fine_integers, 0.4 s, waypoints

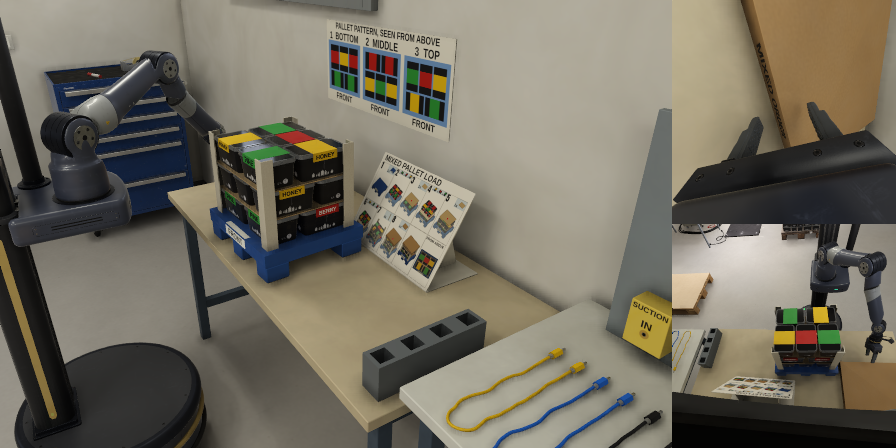R 643 301 86, 50 4 -87, 86 12 50, 66. Base. Camera 11 -1602 841, 42 79 -44, 88 -48 -2
64317,30062,8602,17959,20553,5196,6620,0,0,0

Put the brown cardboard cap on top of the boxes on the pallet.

64394,30767,7284,18960,20089,5024,6620,-5,9,0
